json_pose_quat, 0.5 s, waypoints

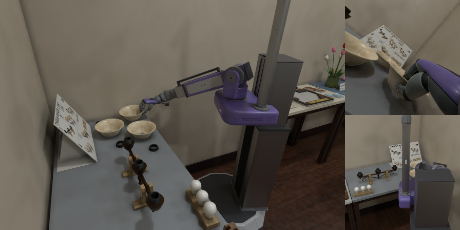R 632 -189 69, 55 24 -80, 74 32 60, 0, tips 18 41 121, 20 54 121, 4 50 122, -13 51 119, -27 55 107. Base. Camera 447 1177 726, -2 -90 -44, -100 2 1
{"arm": {"position": [0.632, -0.189, 0.069], "rotation": [0.173, 0.522, 0.793, 0.263], "gripper": 0.000, "thumb": [0.018, 0.041, 0.121], "index": [0.020, 0.054, 0.121], "middle": [0.004, 0.050, 0.122], "ring": [-0.013, 0.051, 0.119], "little": [-0.027, 0.055, 0.107]}, "base": [0.000, 0.000, 0.000]}

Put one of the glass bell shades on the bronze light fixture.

{"arm": {"position": [0.657, -0.096, 0.139], "rotation": [0.162, 0.470, 0.822, 0.277], "thumb": [0.013, 0.073, 0.102], "index": [0.019, 0.032, 0.111], "middle": [0.005, 0.043, 0.118], "ring": [-0.012, 0.049, 0.118], "little": [-0.027, 0.053, 0.107]}}
